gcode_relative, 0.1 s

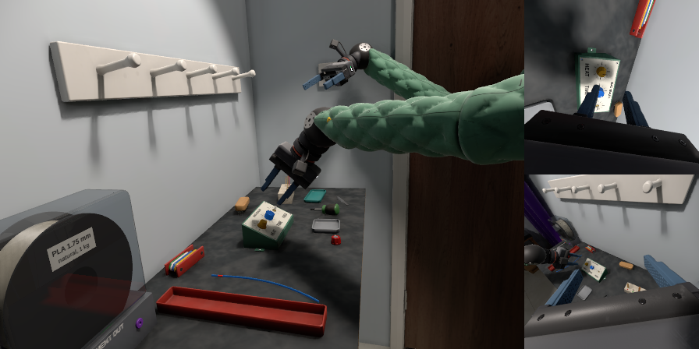R 852 -288 393, 67 61 -42, 68 -73 3, 110. L 910 88 138, 63 -11 -76, 76 -6 64, 42. Camera 682 839 377, 31 -92 -23, -95 -30 -8

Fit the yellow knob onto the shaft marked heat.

G4 P0
